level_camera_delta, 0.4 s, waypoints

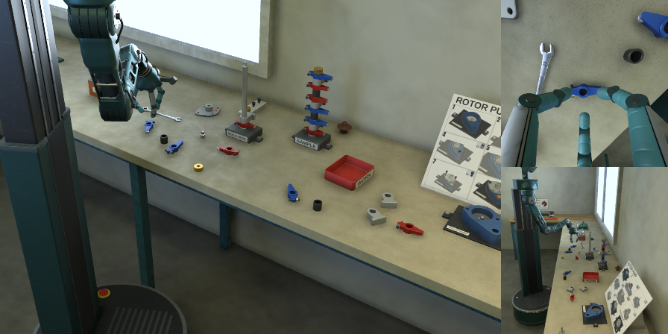R -331 960 1894, 1 100 6, -60 6 -80, 46, tips 0 -31 153, 27 16 152, -27 16 152. Base. Camera 1037, 1 53 85, 100 -2 0

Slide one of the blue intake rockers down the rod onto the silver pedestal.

R493543501494497502501t500500500i500500500m500500500
